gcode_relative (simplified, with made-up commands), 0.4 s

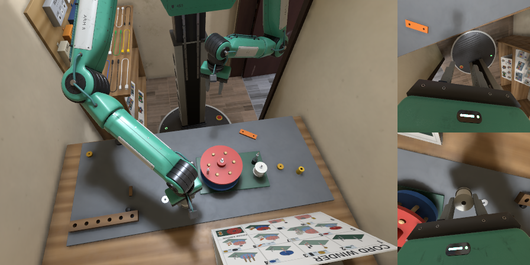R 642 -186 78, 0 0 -100, 30 -96 0, 44. L 245 28 182, 0 0 -100, -55 -83 0, 44. Base. Camera 878 -198 851, -54 14 -83, 24 97 0

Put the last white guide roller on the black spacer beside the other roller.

T1 G91 G1 X-16.9 Y56.1 Z68.5 A0.0 B0.0 C0.0 S31.8
